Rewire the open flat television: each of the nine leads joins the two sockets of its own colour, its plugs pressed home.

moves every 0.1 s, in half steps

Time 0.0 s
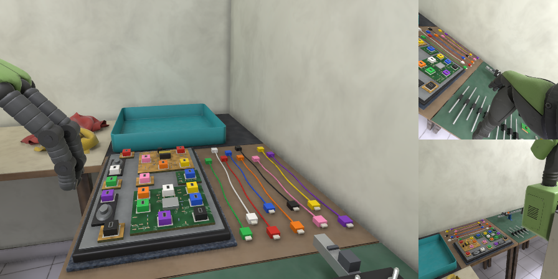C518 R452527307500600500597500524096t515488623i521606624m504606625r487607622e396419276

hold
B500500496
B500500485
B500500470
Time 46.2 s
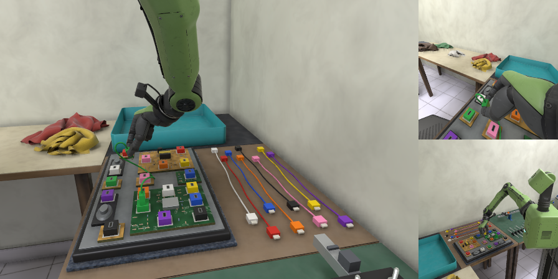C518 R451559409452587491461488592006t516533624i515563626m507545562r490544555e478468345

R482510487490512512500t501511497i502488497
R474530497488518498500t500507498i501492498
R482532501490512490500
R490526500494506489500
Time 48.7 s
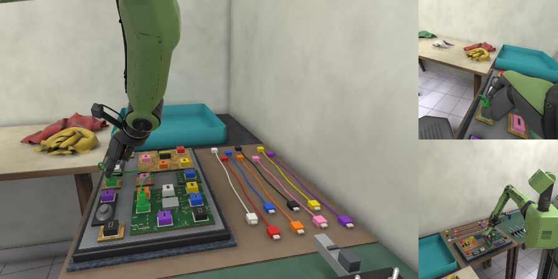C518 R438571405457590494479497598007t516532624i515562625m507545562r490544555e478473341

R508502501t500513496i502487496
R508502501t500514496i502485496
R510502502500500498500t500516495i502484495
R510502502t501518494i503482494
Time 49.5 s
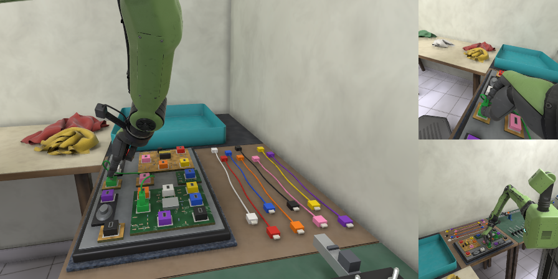C518 R439571405457590494479497598006t517533624i515562625m507545562r490544555e478473341

hold
R500502500
hold
hold
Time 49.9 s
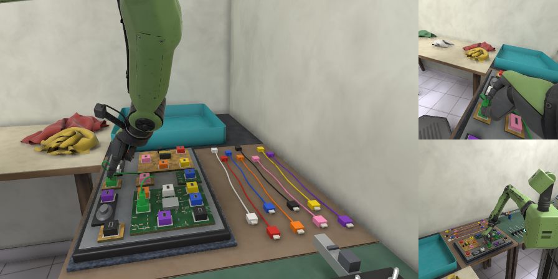C518 R439571405457590494479497598006t517533624i515562625m507545562r490544555e478473341

Rt500519494
Rt502529488i506472487m500500501r500499501
Rt502532486i506468485
R500502500505498497500i506468484
R500500502509496495500t502532485
R502500500506504501500i506468484
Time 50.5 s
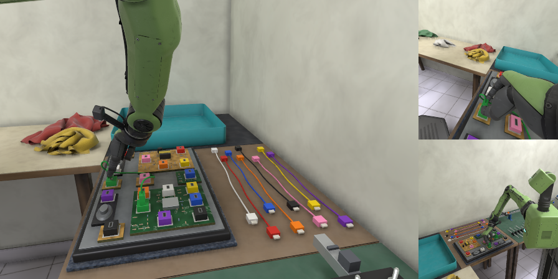C518 R439571405458591496478494597005t517533624i516562625m507545563r490543556e478474340

R504502499502516511500
R504502499500514512500
R503502496499500504500
R500502498499486494500
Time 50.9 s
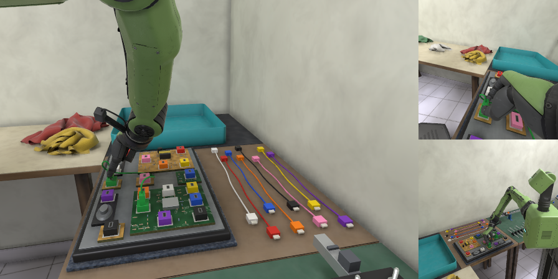C518 R439571405454589498482493598004t516534624i515562625m507545563r490543556e478477336

R498502500501478484500
R500502500502488488500
R504504501502504498500
R504504501502512502500
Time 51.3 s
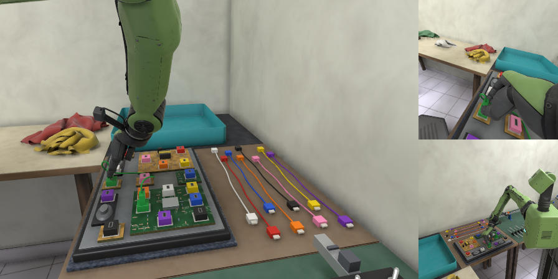C518 R439571405459591496476493597005t517534624i515562625m507545563r490543556e478474339

R502504502500508500500
R504506499497506504500
R507506495499508508500
R507506495501504504500
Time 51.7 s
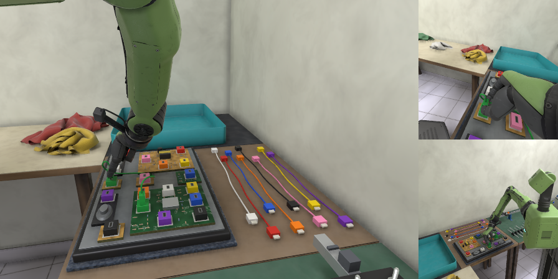C518 R439571405455589498482493598004t517534624i516562625m507545563r490543556e478476337

R502506498501496494500
R500506500499494492500
hold
R504504499500500498500
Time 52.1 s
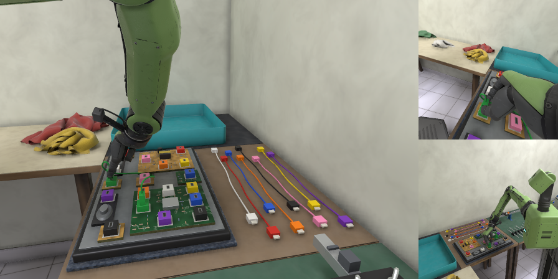C518 R439571405458591497479493597004t517534624i516562625m507545563r490543556e478475338

R504504499
hold
Rt502532485i506466484r500501499
Rt502533484i506466483
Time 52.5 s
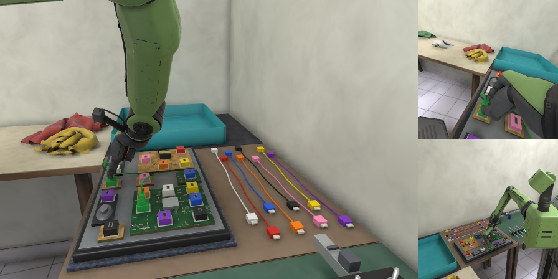C518 R439571405458591498479493597004t517534624i516562625m507545563r490543556e478475338

hold
R505504497504500503500i506465482
R505504493507500505500
R503506494506502501500
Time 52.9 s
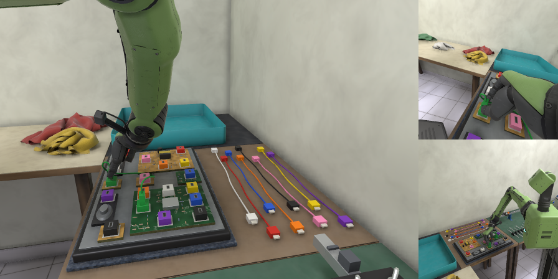C518 R439571405456590500479489597004t517534624i516562626m507545563r490544555e478477335

R500504502503504494500
R504506503500508498500
R506508499499512506500
R507508497500502500500
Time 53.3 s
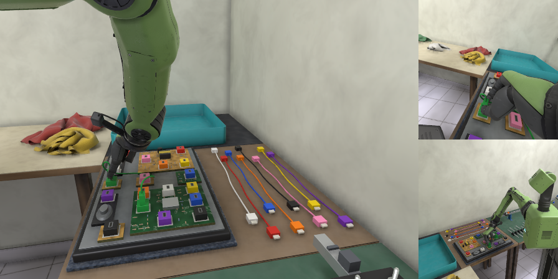C518 R439572405455589503484489598004t517534624i516562625m507545563r490544555e477479333

R503508496502482486500
R503508496500484486500
R504510499498502498500
R505510497500510500500
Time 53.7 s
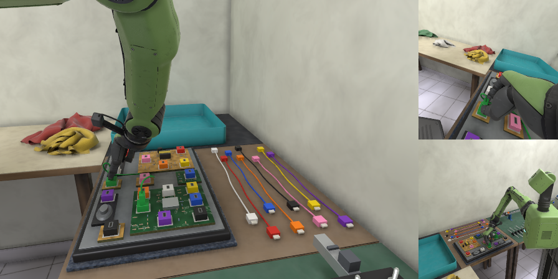C518 R440572405460591501478489597004t518534624i516562626m507545563r490544555e478477335

hold
R504508499501502496500
hold
hold
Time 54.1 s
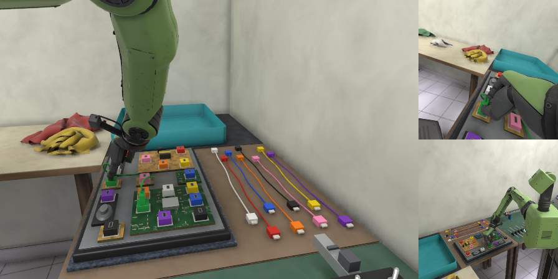C518 R439573405461592502479489597004t518535624i516562626m507545563r490544555e478478334

R502504498
R500502500500500500500i506465483
Rt500524491i504474489m499500502r500499503
Rt498506498i501491497m500497504r500499505
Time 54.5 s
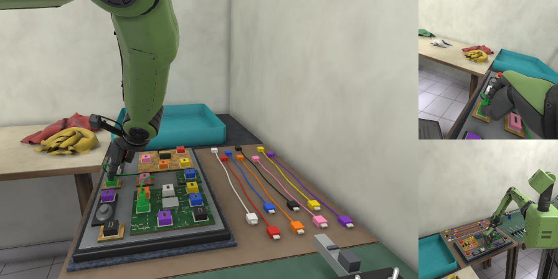C518 R439572405460592502479488597005t518534624i517562626m506545564r490543557e478478334

Rt498493501i499504500m499499509r500497508
Rt497492501i498505500m500501507r500499506
Rt497492501i498506500m500501506r500499505
Rt498496500m500500502r500499503
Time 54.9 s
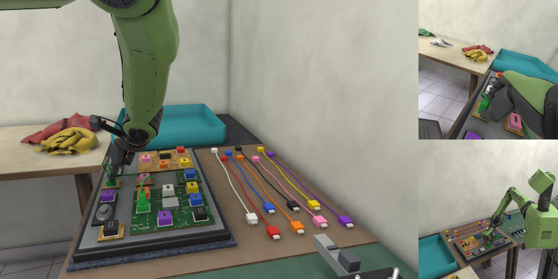C518 R440573405461592502479489597014t515527625i515567626m506544572r490541564e478478334

Ri499501500m500500502
R498496500498498502500t500501500m500500501
R497488504487496504500
R495480507478494508500t500505500i500495500
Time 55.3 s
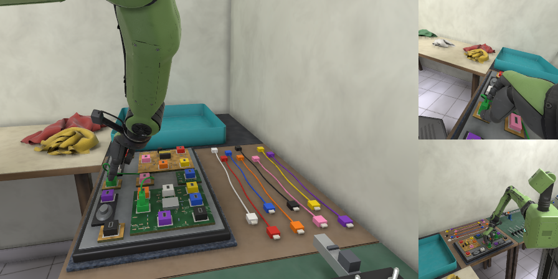C518 R439571405459591496477494597015t515526625i515568626m507544574r490540566e478476337

R497480508483494513500t501506500i501494500
R499484504492496513500t500506500i501493500
R502488498499498508500t500505500i501494500
R502494498499500504500t500505500i501494500
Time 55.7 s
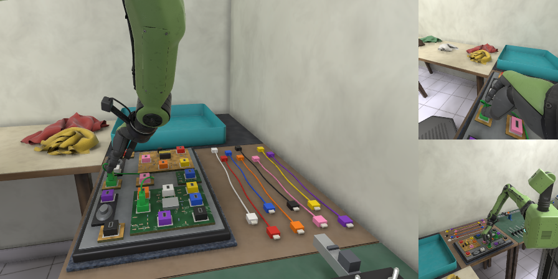C518 R439568405452587490475498597005t515532625i516561626m507544574r490540566e478471344

Rt500503499i500496499
R498502502500500498500t501514495i502486495m500500498r500500498
R498504500t500505498i500495498m499500500r500501500
R500504498501500496500t501512496i502489496m500500498r500501498
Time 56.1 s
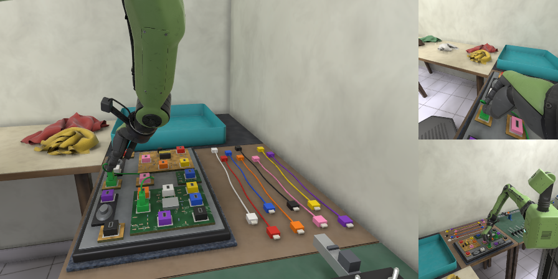C518 R439568405453587490475498597000t515538623i516554624m506544573r490540565e478471343

R502504498t502520492i504481491m500500497r500500497
R505506497t502523490i504478489r500500497
R505508497501502496500m500500497r500500497
R506508499t502521491i504480490m500500497r500500497
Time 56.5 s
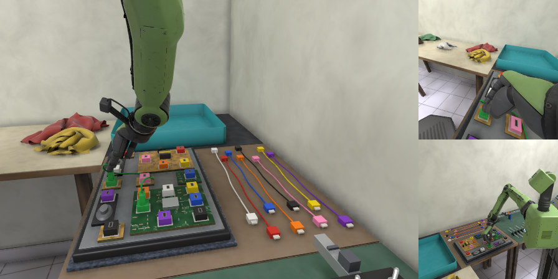C518 R439569405455589490476498597000t517539623i517553624m506544569r490541561e478471343

R505510497t501519492i503481491m500500497
R505510497500500500500t501517493i503483492m500500497r500501497
Rt501515494i503485493m500500497r500501497
R505510497500500498500i503486494m500500497
